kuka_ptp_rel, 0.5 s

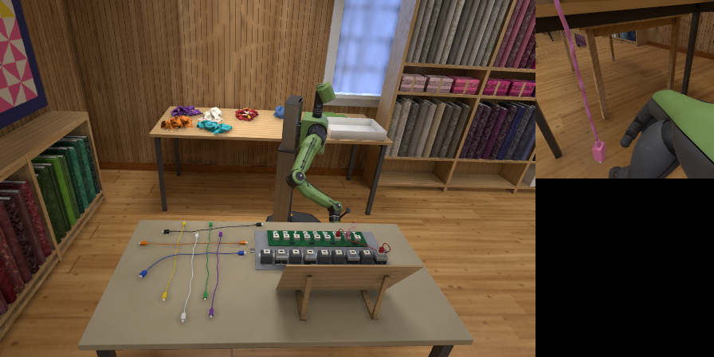R joints -34 61 99 -73 165, 304 -614 649, 52 -33 -79, -50 -87 3, 16, tips 15 25 124, 16 68 125, 6 44 74, -10 40 66. Torso joints 554. Base. Camera 151 -2081 1801, -17 86 -47, 97 22 6

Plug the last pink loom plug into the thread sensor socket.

PTP_REL {A1 3.10, A2 0.34, A3 -4.78, A4 6.90, A5 -5.17}
GRIP(15.3)
